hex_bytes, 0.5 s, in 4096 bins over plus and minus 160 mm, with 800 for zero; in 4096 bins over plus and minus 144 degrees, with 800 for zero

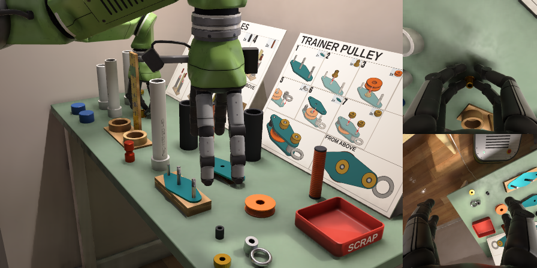R 18 245 533, 0 100 0, -11 0 99, 126, tips 18 -74 147, 18 74 147, -18 74 147, -18 -74 147. L -165 436 1226, 0 100 0, 88 0 -48, 13, tips 18 14 146, 18 -14 146, -18 -15 146, -18 15 146. Base. Camera 455, 0 39 92, 100 0 0

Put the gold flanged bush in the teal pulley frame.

8008008008008008000008008008008008008008008008008008008007CD8D36918017FF807FDD8007DA7FA8008307FD8008337FC8007CD7F6800800800
